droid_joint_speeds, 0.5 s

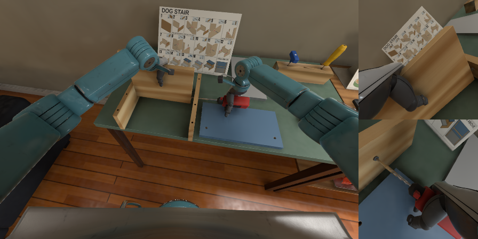R joints 67 24 -66 57 62 -85 42, 536 -211 827, -60 14 -79, 77 -19 -61, 0, tips 18 22 123, 20 40 108, 5 31 86. L joints 65 17 -58 79 31 -71 40, 629 79 938, 6 0 -100, -98 19 -6, 11, tips 13 -22 124, 21 -48 125, 4 -48 124. Torso joints 323. Base. Camera 134 1 1366, 56 1 -83, 2 -100 0

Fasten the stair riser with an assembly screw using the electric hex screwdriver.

[0.00, 0.00, 0.00, 0.00, 0.00, 0.00, 0.00, 1.00, 0.000, 0.000, 0.000, 0.000, 0.000, 0.000, 0.000, 0.000, 0.000, 0.00, 0.00, 0.00, 0.01, -0.01, -0.01, 0.01, 1.00, 0.000, 0.000, 0.000, 0.000, 0.000, 0.000, 0.000, 0.000, 0.000, 0.000, 0.000, 0.000, 0.000]
